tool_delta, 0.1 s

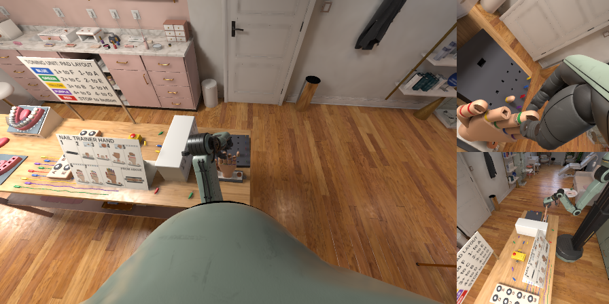R -17 638 439, 31 95 -3, 14 -1 99, 4, tips 20 40 148, 21 71 150, 8 54 76, -14 52 67. Base. Head -6 55. Camera 1722, 0 82 57, 100 0 0

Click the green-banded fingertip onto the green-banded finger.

R501501503500500500496t505532487i507466483m500500500r500500500 B500500500 E499500
